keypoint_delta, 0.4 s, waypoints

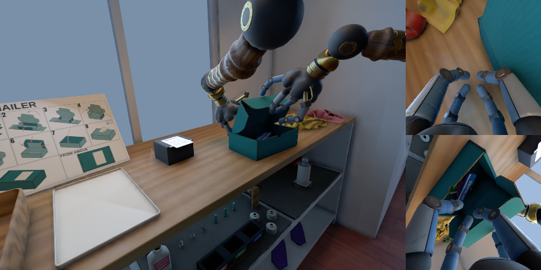R 268 135 696, -37 70 61, -36 -72 60, 113, tips 0 -46 179, 12 0 179, 0 87 179, -13 -1 180. L 161 260 858, 47 84 27, 76 -22 -61, 30, tips 0 25 179, 24 0 179, 0 -25 179, -25 0 178. Base. Camera 305, -2 30 95, 100 6 0

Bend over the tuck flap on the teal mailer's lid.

R485480525540510433518578467t500499500i501500500m500498499r499501499 L500501500497500502503498497t500500500i500500500m500500500r500500500 B500500500
